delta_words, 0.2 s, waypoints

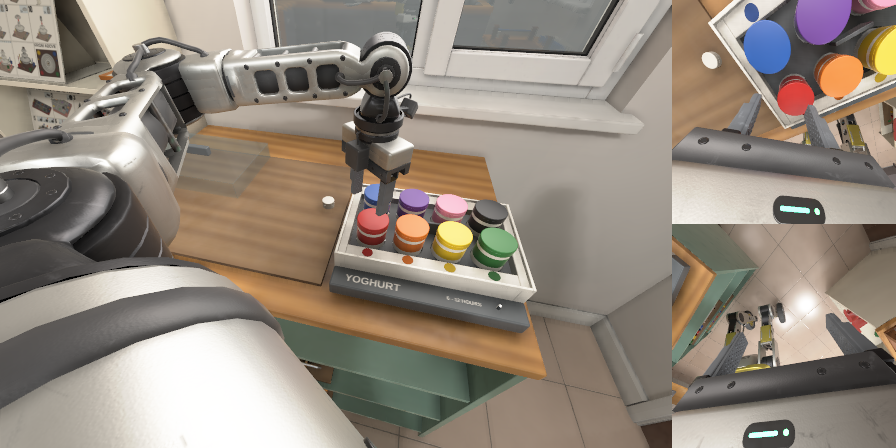R 395 161 -100, 0 100 0, 70 0 -72, 110. L 59 303 368, 0 100 0, 56 0 -83, 61. Base. Head 46 45. Camera 446, 0 71 70, 100 0 0

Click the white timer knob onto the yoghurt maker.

R right 0 L left 13 down 3 away 21 ccw 8 close 12 B500500500
